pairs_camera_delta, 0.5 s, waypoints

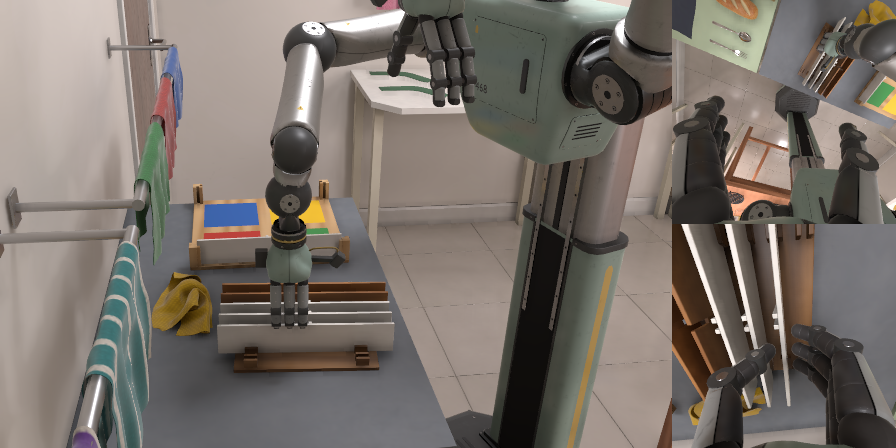R -83 162 1278, -2 90 44, 6 44 -90, 18, tips 0 -19 145, 23 17 146, 0 17 146, -23 17 146. L 118 -199 977, -3 90 44, -45 -40 79, 126, tips 0 76 145, 23 -74 147, 0 -74 147, -23 -74 147. Base. Camera 800, 3 -90 -44

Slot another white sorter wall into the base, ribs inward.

R: position x=-1 y=+25 z=+14 grip=-1 thumb thumb_x=+0 thumb_y=+0 thumb_z=-1 index index_x=+0 index_y=+0 index_z=+0 middle middle_x=+0 middle_y=+0 middle_z=+0 ring ring_x=+0 ring_y=+0 ring_z=+0 | L: position x=+0 y=+0 z=+0 rotation rx=-0.1 ry=+0.0 rz=+0.0 | base forward=+0 left=+0 turn_left=+0.0
